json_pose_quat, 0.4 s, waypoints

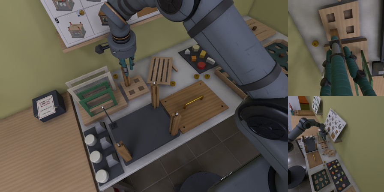R 697 151 155, 20 0 -98, -86 -48 -17, 29. Base. Camera 192 273 670, 53 -19 -82, -46 -89 -9
{"arm": {"position": [0.697, 0.151, 0.155], "rotation": [0.049, -0.855, 0.510, -0.087], "gripper": 0.029}, "base": [0.000, 0.000, 0.000]}

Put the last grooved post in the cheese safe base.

{"arm": {"position": [0.670, 0.177, 0.240], "rotation": [0.050, -0.936, 0.343, -0.058], "gripper": 0.000}}
